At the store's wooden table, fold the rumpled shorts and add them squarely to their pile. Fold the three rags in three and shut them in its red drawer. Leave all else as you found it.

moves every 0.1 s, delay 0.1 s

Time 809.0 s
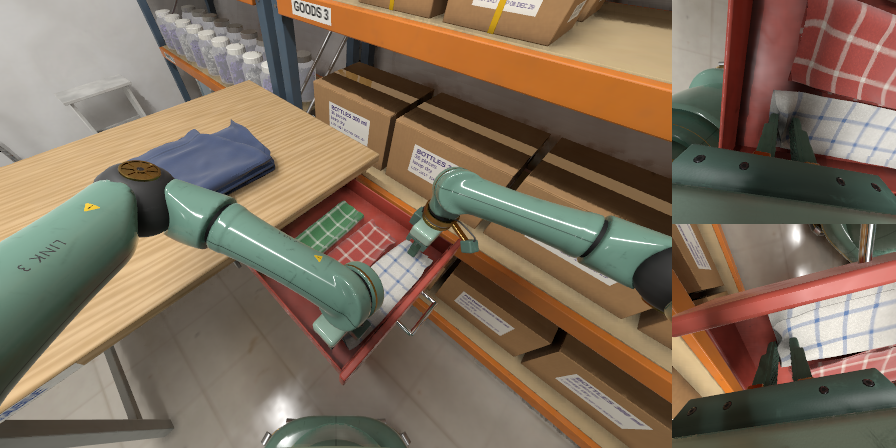C552 R551635335489599502429493430017e606568282 L503635288498599510571494570017e439556303 E500552

R505501504 L495501495
R503499503 L497499496
R500481500 L499481498
R500461499500500500504 L500462500500500500503
R501459501 L497459498
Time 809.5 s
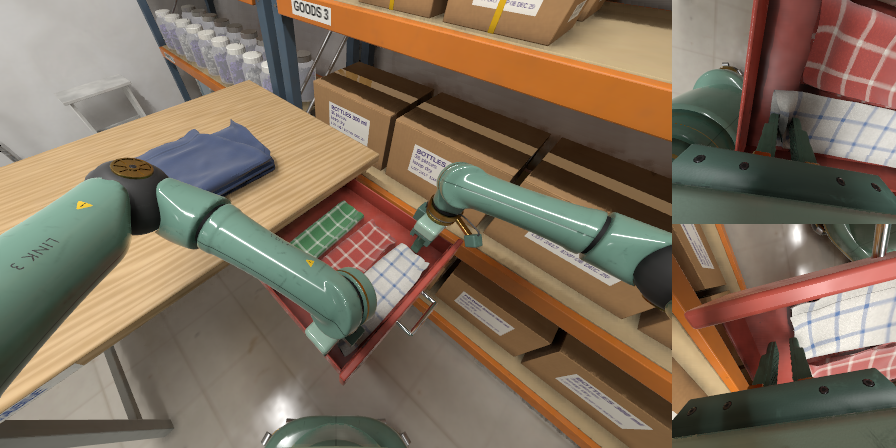C552 R552632336489599502429493430017e607567282 L501632286498599510571494570017e438553304 E500552

R503465505500500500503 L493465496500500501504
R503469507 L491468495
R503471506 L492471494
R502481503 L495482496
L498494499
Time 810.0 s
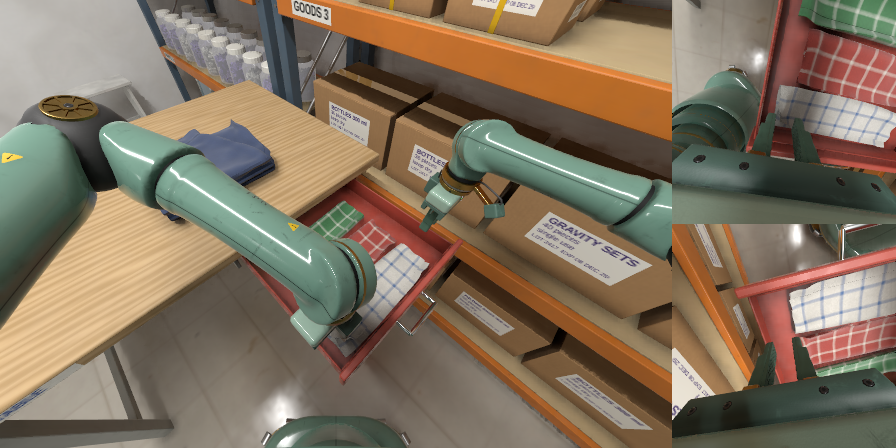C552 R554613339489599502429494430024e609557285 L497613284498599511571494570024e435537305 E500552

L500499500
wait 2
R500499500
hold
L501500499
hold
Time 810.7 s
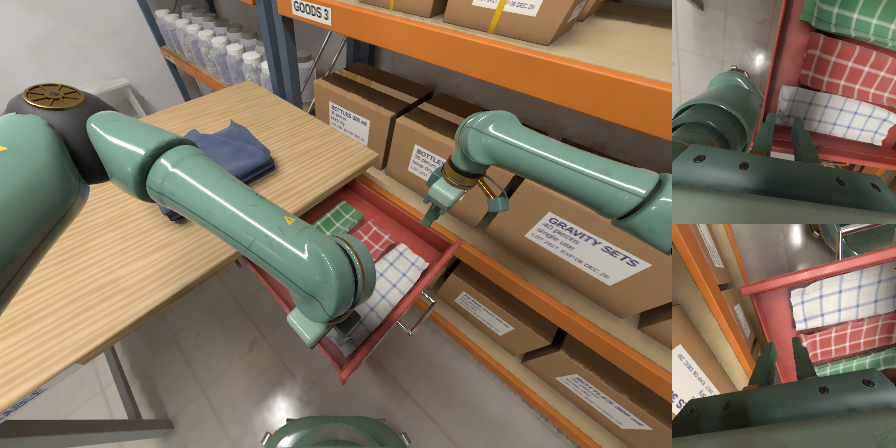C552 R554612339489599502429493430024e609556285 L497611284498599510571494570024e435535305 E500552

hold
hold
L508513501495500501488
L516526502490500503476e513530499
L519531503488500504500
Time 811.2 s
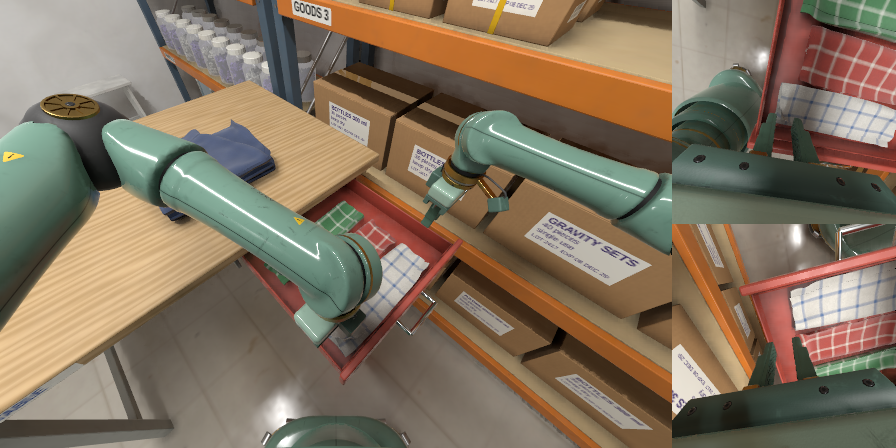C552 R554611339489599502429494430024e609556285 L500616284496600505571499570007e436538306 E500552

L518531503489500503500
L513533502494500501500
L507533500
L501522495
L498509489
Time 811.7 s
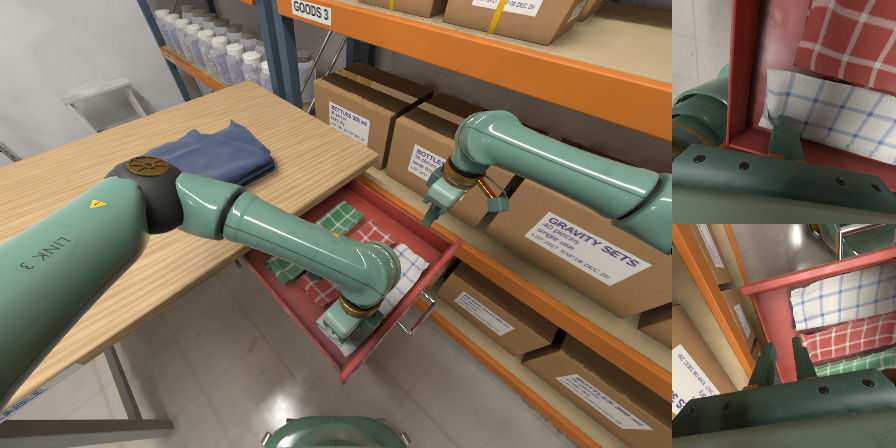C552 R554612339489599502429494430024e609556285 L506634284492599492571511569000e444556303 E500552

L497503487
L497503487
L498505490
L500507494
L500505497
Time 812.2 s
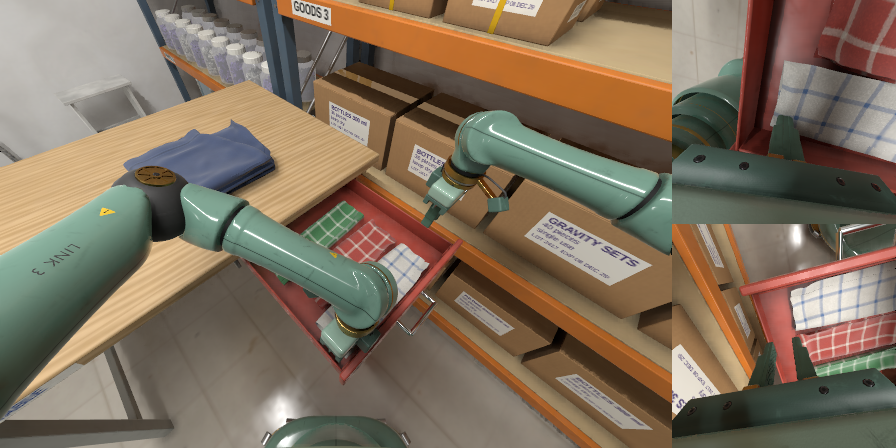C552 R554612339489599502429493430024e609556285 L505636279493599493571510569000e444557303 E500552

L499499499
L499484501
L499471503
L499466504
L497465503500499500515
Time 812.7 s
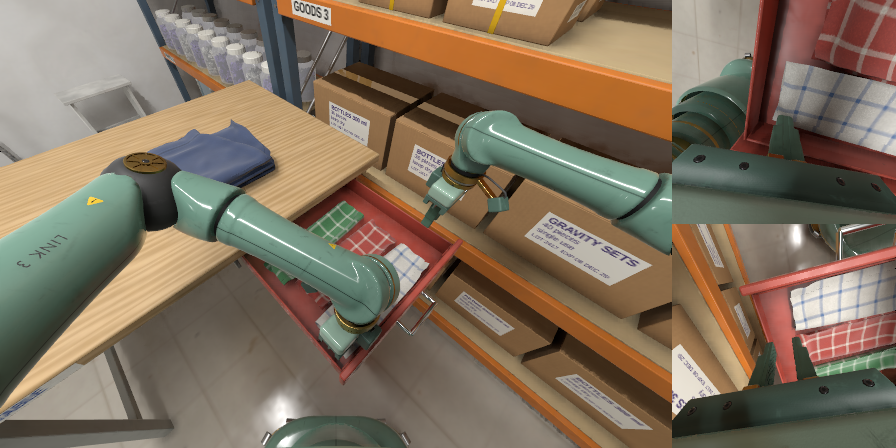C552 R554612339489599502429493430024e609556285 L505628280493599493571510569000e443553304 E500552

L489463501503498500500
L480461499506497499515
L477460497507496498500
L478463497507496498500
L487477498504497499500e487482498
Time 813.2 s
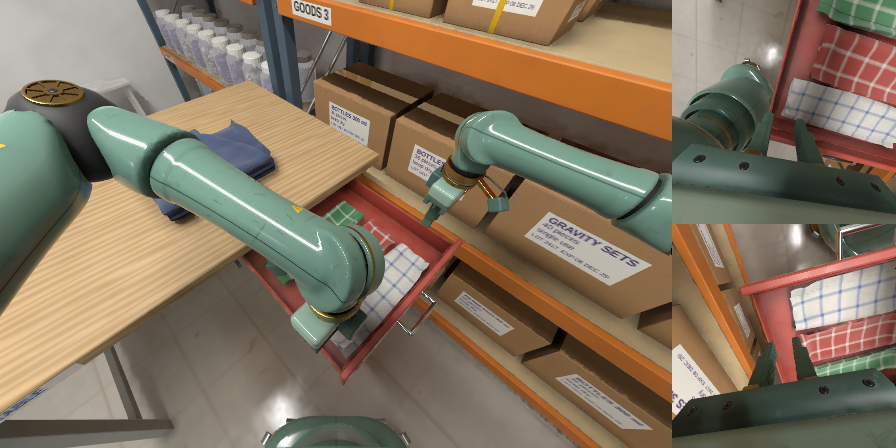C552 R554612339489599502429493430024e609557285 L495606280496600503567500574030e434531305 E500552

L495493499501499500500e495497499
hold
hold
R496498495505494501500 L495497503
R493496491510488502503 L489494508500500500503
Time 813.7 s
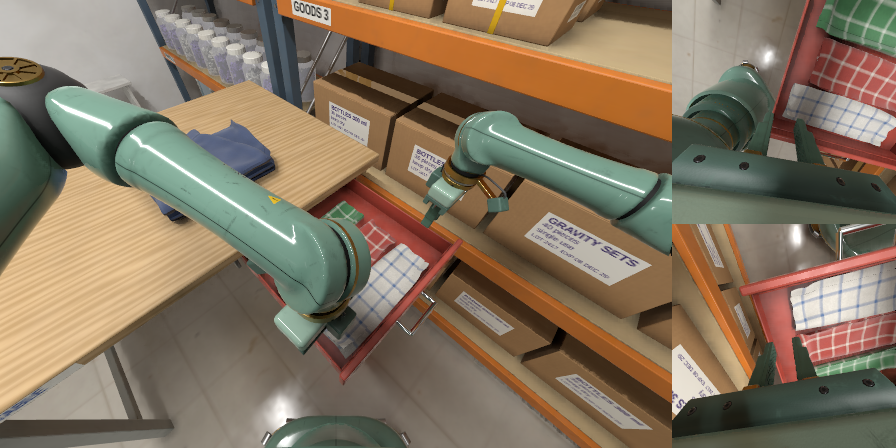C552 R553611339488599505432495427024e610557284 L493604280496600504566500575030e431530305 E500552

R492495489511487502500 L487493509501500500500
R491496489511487502500 L487493508
R491496489511486503500 L488493508
R491496489512486503500 L488494509500501501503
R491496488512486503500 L487494509501501501500
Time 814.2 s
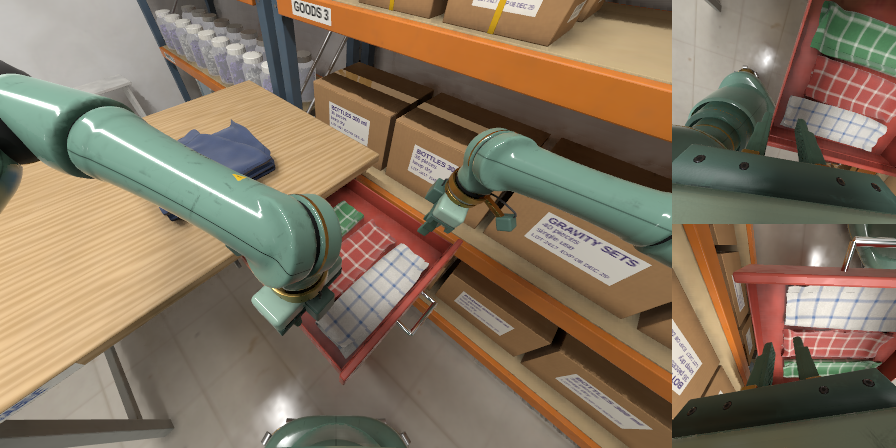C552 R549609334481596520450509414027e615559278 L487600285496600505567499575036e423528303 E500552

R491496488511486503500 L487493508
R491495489511486503500 L487493508501500501500
R491495489511486503503 L487493509501500501503
R491495489511487503500 L487493509
R491496489512487503500 L487493509
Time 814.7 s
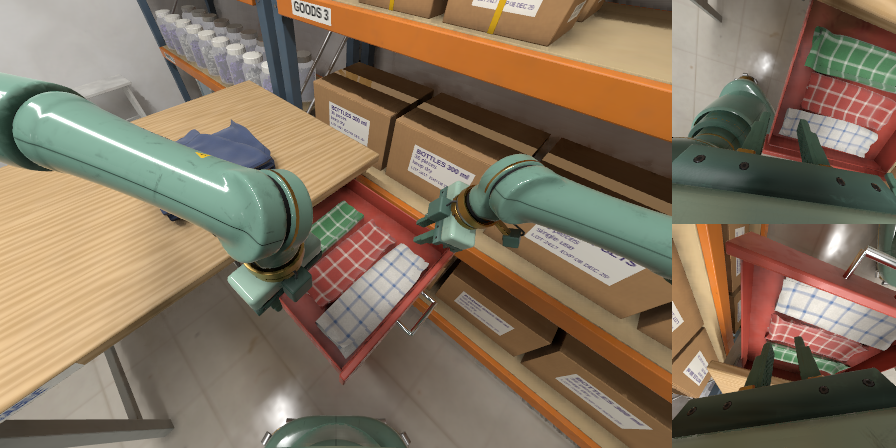C552 R544607327469589534474526407030e621562270 L480597290495600506567498574039e415525301 E500552

R490495488512486503500 L487494508
R491495488511486502500 L488494508501501501500
R495498490512488501500 L487494508501500501500
R497500491514491500503 L486495507500499500503
R498500492514492499500 L486497505
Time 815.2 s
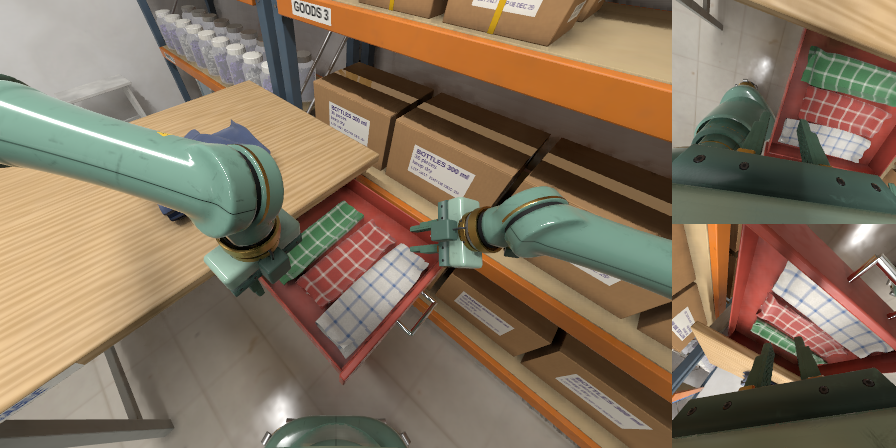C552 R540606321456577546497550413033e626563260 L472593295495600507567498574042e404523296 E500552

R499500492514491499500 L485497505
R499501492515491499500 L485496506501499500500
R498500491515491499500 L486496506
R498500491514491499500 L486497505500499500500
R498500491514492499500 L486497505500499500503
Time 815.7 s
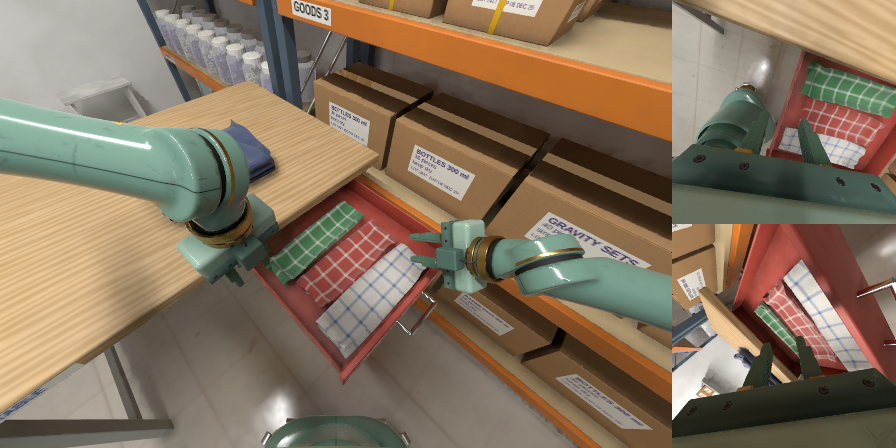C552 R539606317450565556510569429033e630563253 L465592298495600507566498575042e397524292 E500552

R499500491514492499500 L486496506500499500500
R498500491514491499503 L485496506
R498500491514491499500 L485496506500499500500
R498500491514491499500 L486496506
R499500491514491499500 L486496506501499500500
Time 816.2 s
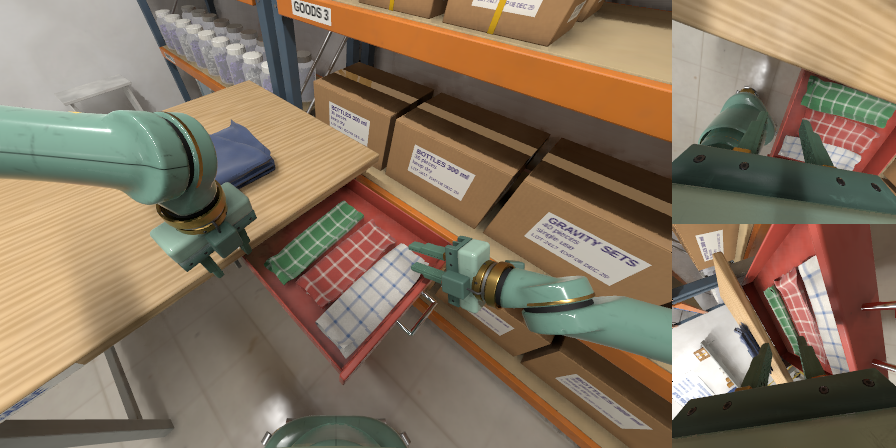C552 R538606312440549563523586455036e633563243 L456590302496600507565498576045e388524285 E500552

R501500489514492500500 L486497505501498500500
R508501483511495501500 L492498503
R517503478507498503500
R519504478505500503500e506488471
R517504481504500502500e505488475 L500500499
